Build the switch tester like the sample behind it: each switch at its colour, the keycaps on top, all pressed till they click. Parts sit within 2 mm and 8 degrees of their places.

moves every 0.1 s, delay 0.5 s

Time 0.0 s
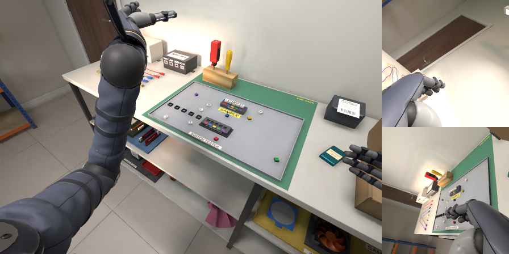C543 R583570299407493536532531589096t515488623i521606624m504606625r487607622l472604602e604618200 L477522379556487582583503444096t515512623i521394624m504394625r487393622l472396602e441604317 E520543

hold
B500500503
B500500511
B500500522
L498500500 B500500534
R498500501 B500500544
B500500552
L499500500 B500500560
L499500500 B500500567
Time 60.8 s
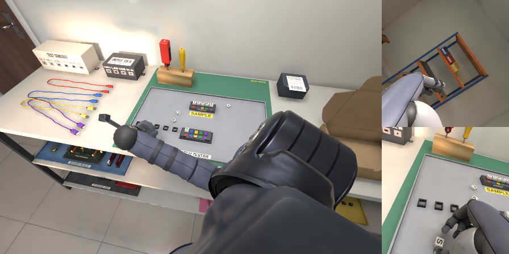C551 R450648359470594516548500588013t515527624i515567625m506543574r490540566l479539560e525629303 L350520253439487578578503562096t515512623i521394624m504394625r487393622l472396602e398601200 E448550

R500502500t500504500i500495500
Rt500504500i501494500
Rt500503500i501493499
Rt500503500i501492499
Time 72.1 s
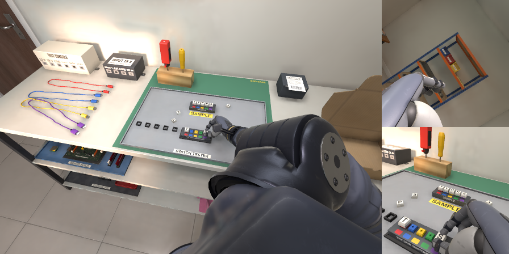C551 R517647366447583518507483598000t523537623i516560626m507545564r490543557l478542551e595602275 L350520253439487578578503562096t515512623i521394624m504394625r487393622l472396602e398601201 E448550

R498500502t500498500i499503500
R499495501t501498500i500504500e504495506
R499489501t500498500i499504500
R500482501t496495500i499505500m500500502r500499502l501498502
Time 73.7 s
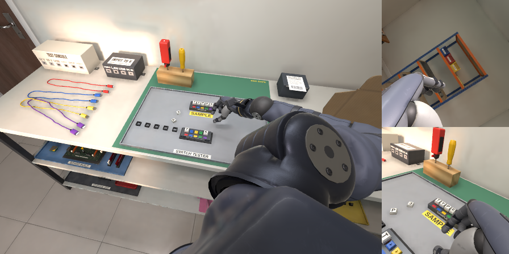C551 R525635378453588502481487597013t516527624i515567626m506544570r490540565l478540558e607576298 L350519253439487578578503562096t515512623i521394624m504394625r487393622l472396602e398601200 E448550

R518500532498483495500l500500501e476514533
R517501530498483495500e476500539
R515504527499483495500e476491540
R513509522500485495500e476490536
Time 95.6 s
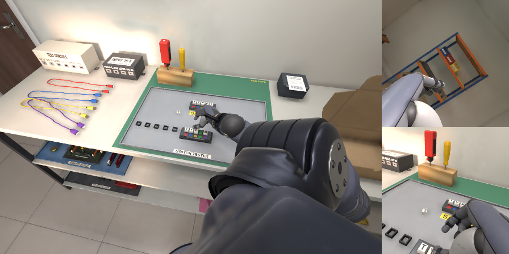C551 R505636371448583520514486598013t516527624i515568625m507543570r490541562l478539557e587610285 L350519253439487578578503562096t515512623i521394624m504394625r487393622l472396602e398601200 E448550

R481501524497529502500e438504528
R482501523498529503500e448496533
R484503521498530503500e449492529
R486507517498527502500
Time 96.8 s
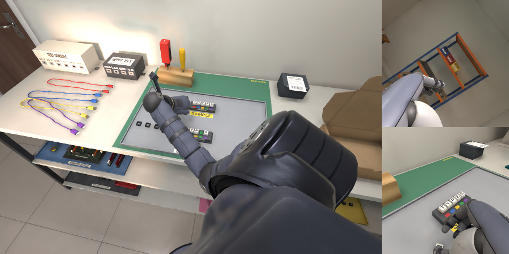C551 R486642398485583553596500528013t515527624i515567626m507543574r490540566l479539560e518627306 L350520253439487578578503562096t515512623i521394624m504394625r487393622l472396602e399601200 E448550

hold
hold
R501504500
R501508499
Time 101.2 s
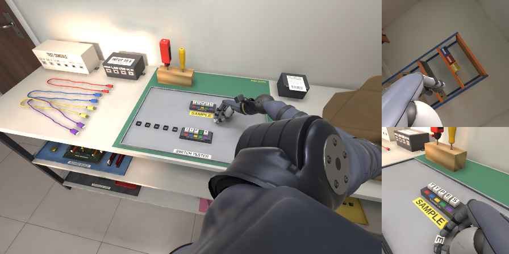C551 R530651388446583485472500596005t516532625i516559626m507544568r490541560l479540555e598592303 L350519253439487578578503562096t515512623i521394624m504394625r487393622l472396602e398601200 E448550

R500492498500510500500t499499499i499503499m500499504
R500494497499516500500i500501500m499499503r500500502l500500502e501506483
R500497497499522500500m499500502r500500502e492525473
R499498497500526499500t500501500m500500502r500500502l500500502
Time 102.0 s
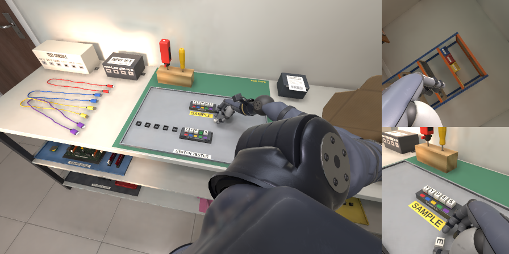C551 R530649387445583492486501599014t515526624i515567625m507543572r490540563l478540557e599592299 L350519253439487578578503562096t515512623i521394624m504394625r487393622l472396602e398601200 E448550

R498500497500531499500e445534486
R498500497500531499500l501500500e455523495
R497500498499531499500e468514506
R497500498499530499500e479508516
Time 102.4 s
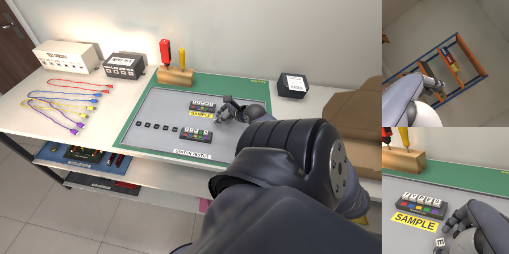C551 R530648387446583515529501596014t515527624i515567625m507543573r490540566l478540559e587611284 L350519253439487578578503562096t515512623i521394624m504394625r487393622l472396602e398601200 E448550

R498500499499530499500e476508518
R499500499500525499500e476507517
R498500499500519499500e486504516
R499500500499511499500
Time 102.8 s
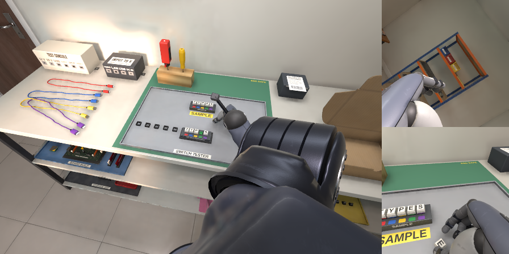C551 R530648386459583538569501572014t515527624i515567625m507543574r490540566l478539559e565626278 L350520253439487578578503562096t515512623i521394624m504394625r487393622l472396602e398601200 E448550

hold
R500501500
R500501500500500500500
hold
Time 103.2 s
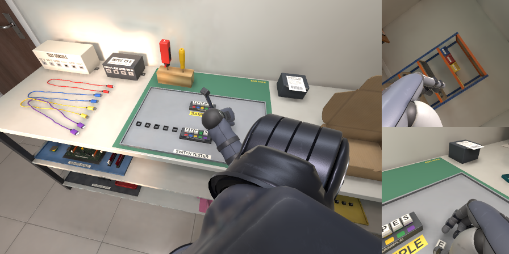C551 R530647386479584551593501537014t515527624i515567625m507543574r490540566l479539559e555629284 L350520253439487578578503562096t515512623i521394624m504394625r487393622l472396602e398601200 E448550

hold
R499504499500501500500
R498509498500504500500e497501499
R498510498
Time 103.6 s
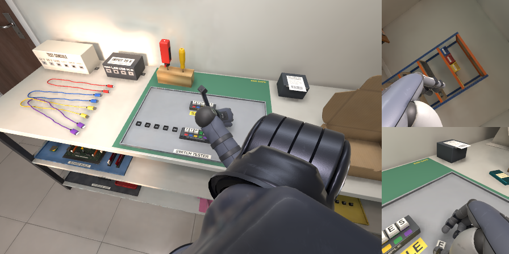C551 R530647386485584552596500528014t515527624i515567625m507543574r490540566l479539559e553629287 L350519253439487578578503562096t515512623i521394624m504394625r487393622l472396602e398601200 E448550

R499508499t500502500i500498500
R500505499t500505500i500495500
R501502499
R501502500t499505500i500495500
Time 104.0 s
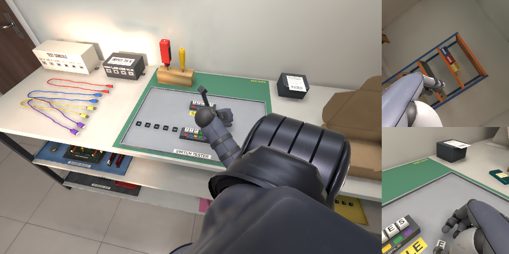C551 R530648386485584552596500527014t515527624i515567625m507543574r490540566l479539559e552630287 L350519253439487578578503562096t515512623i521394624m504394625r487393622l472396602e398601200 E448550

Rt499505500i501494500
Rt499505500i501494500
Rt499506499i501492499
R500498500t499503499i500496499
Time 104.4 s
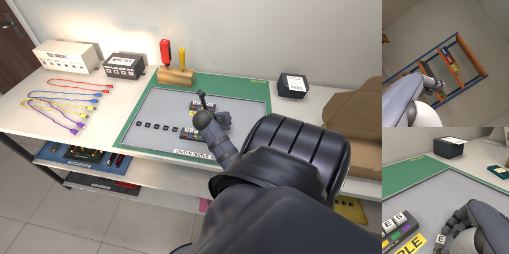C551 R529651386487584553597500524012t516528625i515565626m507543574r490540566l479539559e551630287 L350520253439487578578503562096t515512623i521394624m504394625r487393622l472396602e398601200 E448550

R500491500t500506498i501493498m500500499r500500498l500500499
R498481498i501495498m500500497r500500497l500500497
R495473494r500500497
R492476490500492500500t500505499m500500497r500500497l500500498e510497499
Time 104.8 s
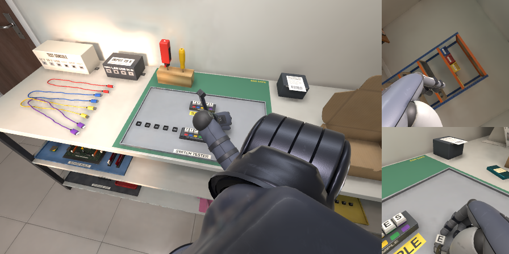C551 R529651386487584553597500524006t516532625i516562626m507543574r490540566l479539559e551630287 L350520253439487578578503562096t515512623i521394624m504394625r487393622l472396602e398601200 E448550

R491486489500480500500m500500497r500501498l500500498e529493490
R491494488500472500500e540489483
R490496486500469501500e543484482
R488498485500468501500e545480484
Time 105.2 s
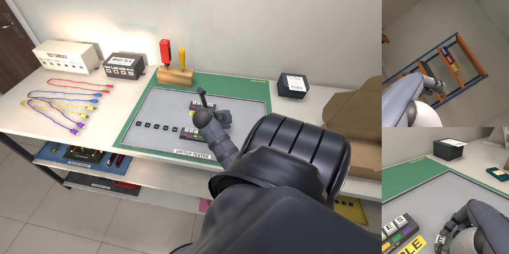C551 R529647385487584553597500524003t515533625i516559626m507543572r490540564l479540558e551630287 L350519253439487578578503562096t515512623i521394624m504394625r487393622l472396602e398601200 E448550

R486499484500468500500e545476488
R487499485500469500500e544472494
R488499487500469501500e543468500
R489501488500472501500t501506498r500500499l500501500e538468505
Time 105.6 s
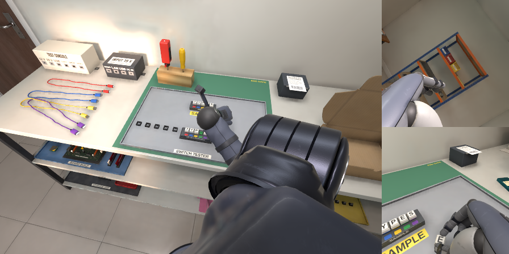C551 R524640380474584548588500548004t515533625i516559626m507543569r490541561l478540555e561627284 L350520253439487578578503562096t515512623i521394624m504394625r487393622l472396602e398601200 E448550

R490502490500477500500i500495498
R492505491500485500500m500501499
R493509493t501505499i501495499
R496508495
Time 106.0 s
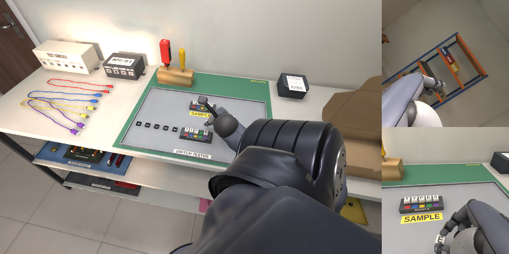C551 R518640373455584530556500583004t515533625i516559626m507543568r490541561l479540555e580617279 L350520253439487578578503562096t515512623i521394624m504394625r487393622l472396602e398601200 E448550

hold
R500501500500500500500
hold
hold
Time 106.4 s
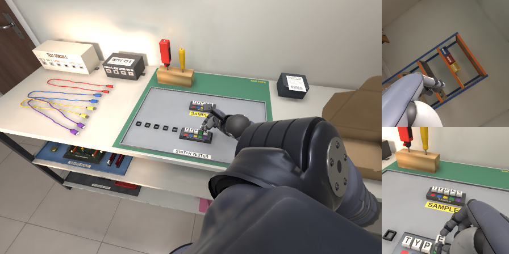C551 R513641367448584513525500597003t516533624i516560625m507544568r490541560l478540555e592606282 L350520253439487578578503562096t515512623i521394624m504394625r487393622l472396602e398601200 E448550

R501501500
R502504500
R502506500500501500500
R500506500
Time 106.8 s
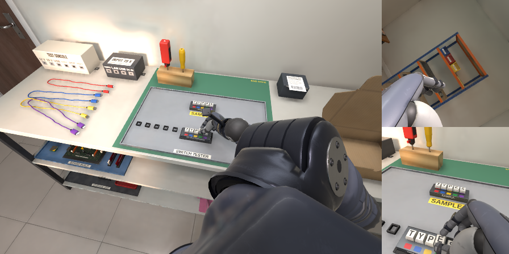C551 R512643366447584513524500597004t516533625i516560626m507544568r490541560l478540555e591607281 L350520253439487578578503562096t515512623i521394624m504394625r487393622l472396602e398601200 E448550

R499503500
hold
hold
R500503500501498500500t501508498i501494498m500499501
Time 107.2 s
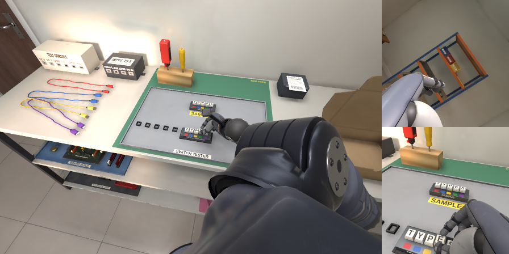C551 R512644366447584513524500597004t516533625i516560626m507544568r490541560l478540555e591607280 L350520253439487578578503562096t515512623i521394624m504394625r487393622l472396602e398601200 E448550

R500505499503495499500t502516495i502486495
R500507499505493498500t503526489i504476489m500500499r500501499l501500499
R500510498505492498500t503535483i506467482m500500497r500501498l500500498
R501513498505491498500r500501497l500501498
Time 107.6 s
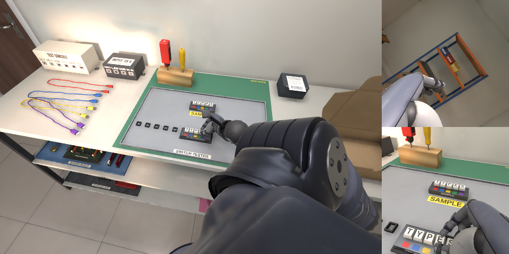C551 R512645366447584513525500597004t516533625i516559626m507544568r490541560l478540555e590608280 L350520253439487578578503562096t515512623i521394624m504394625r487393622l472396602e398601200 E448550

R500515498504492498500t501532484m500500497l500501498
R500516498503493497500r499501498l500501498
R500518498502493497500m500501498
R500518498501496498500
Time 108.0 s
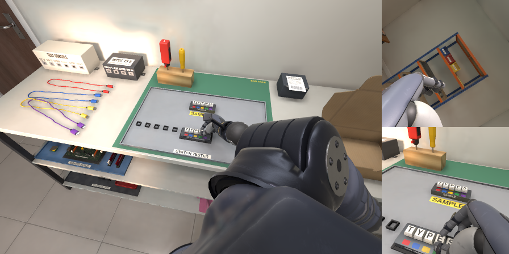C551 R512646366447584514519495598002t518534624i516559625m507544568r490541560l478540555e592606279 L350520253439487578578503562096t515512623i521394624m504394625r487393622l472396602e398601200 E448550

hold
R499517499497500498500
hold
hold
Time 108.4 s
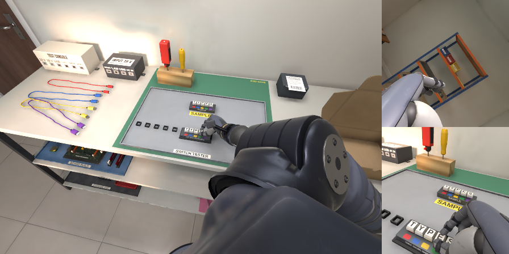C551 R512647367447583516507486599000t521537623i516560626m507544564r490542557l478542552e594603280 L350520253439487578578503562096t515512623i521394624m504394625r487393622l472396602e398602201 E448550

R499509502t498522491i505471488r500500499
R498503503t499508497i501490497
R497502503t500499500i500501500r500500501
R498500502t500499499i500503500r500500501
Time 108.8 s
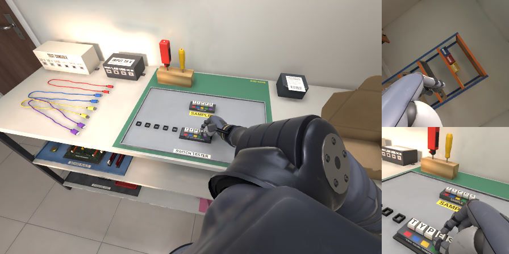C551 R512647366447583516503482598000t523539622i516561626m507545563r490543557l478542551e595602280 L350520253439487578578503562096t515512623i521394624m504394625r487393622l472396602e398602201 E448550

R498495502t501499499i500505500e503496506
R499489502t501502499i500501500
R504484501t500496500i500505500m500500501l500500501
R510482500500501500500t496487502i500511500m500500504r500498503l501498503
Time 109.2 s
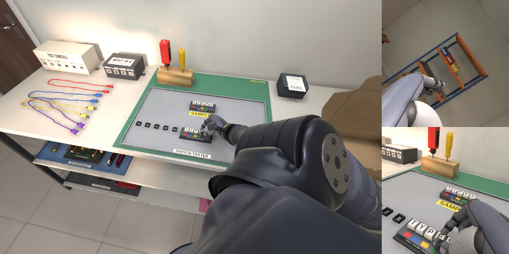C551 R512646366448584515503484599001t522537623i515561626m507545563r490543556l478542551e596601281 L350520253439487578578503562096t515512623i521394624m504394625r487393622l472396602e398601201 E448550

R518484501499505501500t495486502i500510500m500499504r500497504l500499503
R526487502497509502500t495490501m499500506r500499506l501498505
R534488502495512503500t496495500m499500506r500500505l500500503e506491480
R538487502495514504500m500500506l500500503e498501471
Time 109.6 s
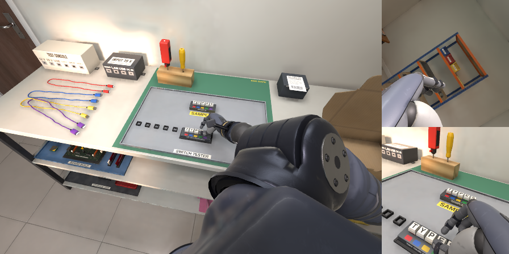C551 R512644366448584514503485599005t522535622i515564626m507545563r490543557l478542551e597600282 L350519253439487578578503562096t515512623i521394624m504394625r487393622l472396602e398601200 E448550

R540488502495515504500r500500502l500500502e490511468
R538490502495515504500r500500502e487514472
R532492502495512503500e488513480
R526496502497509502500l501500501e489511486
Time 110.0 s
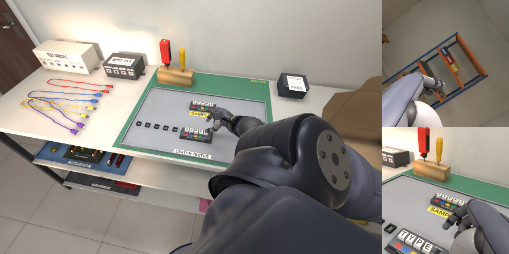C551 R520637367448584516510487599022t518522624i515575626m507544568r490540561l478540555e601595279 L350519253439487578578503562096t515512623i521394624m504394625r487393622l472396602e398601200 E448550

R518503502498505501500e491509490
R511507501e492507493
R505506500l500499501e495504496
Re499502499
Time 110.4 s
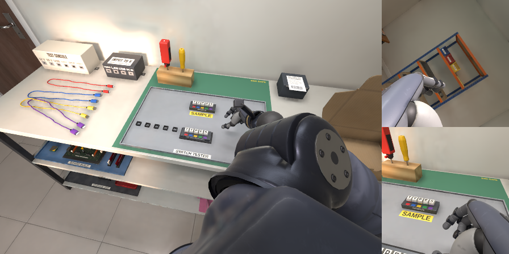C551 R536632368447582521532496595025t516520624i515575626m507544574r490540565l478540558e598597267 L350519253439487578578503562096t515512623i521394624m504394625r487393622l472396602e398601200 E448550

hold
hold
hold
hold
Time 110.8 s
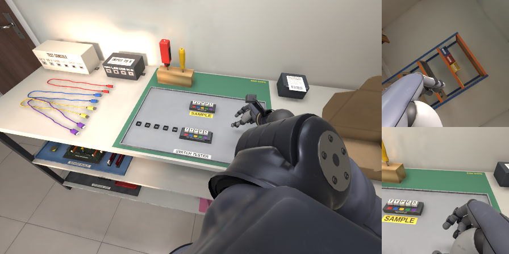C551 R545632369447582522539501592025t516520624i515575626m507544574r490540566l479540559e594601262 L350520253439487578578503562096t515512623i521394624m504394625r487393622l472396602e398601200 E448550

hold
hold
hold
hold
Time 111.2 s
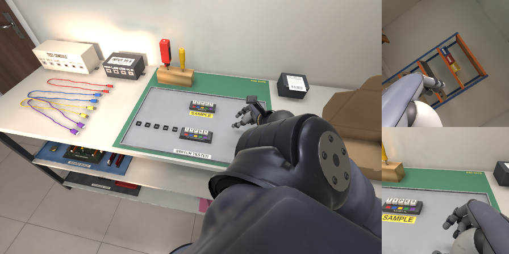C551 R545632369447582522540501592025t516520624i515575626m507544574r490540566l478539560e594601262 L350519253439487578578503562096t515512623i521394624m504394625r487393622l472396602e398601200 E448550

hold
hold
hold
hold
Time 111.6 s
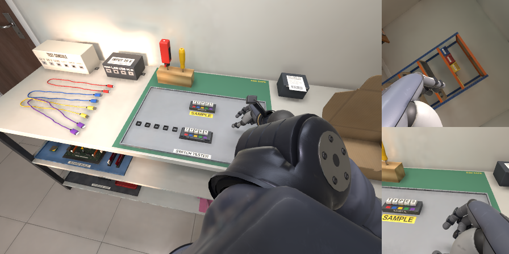C551 R545632369447582522540500592025t516520624i515575626m507544574r490540566l478539560e594601262 L350519253439487578578503562096t515512623i521394624m504394625r487393622l472396602e398601200 E448550

hold
hold
hold
hold
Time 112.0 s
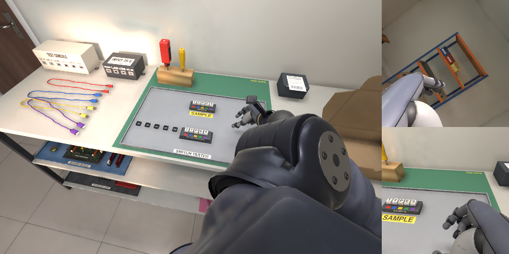C551 R545632369447582522539500592025t516520624i515575626m507544574r490540566l478539560e594601262 L350519253439487578578503562096t515512623i521394624m504394625r487393622l472396602e398601200 E448550

done
